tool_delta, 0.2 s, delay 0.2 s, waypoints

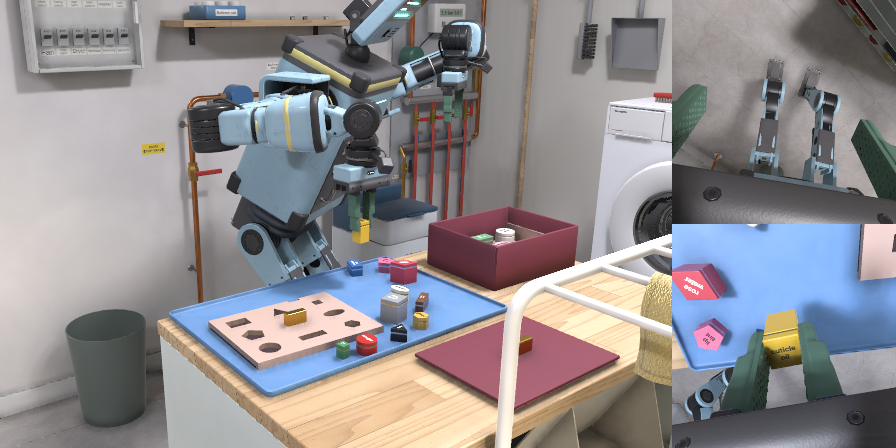R 50 394 1328, -1 100 0, -75 -1 -66, 23. L 324 264 1936, 0 100 0, -39 0 -92, 110. Base. Camera 535, 0 29 96, 100 0 0

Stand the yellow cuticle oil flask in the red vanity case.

R533382497501500500494 L500500500 B500500500
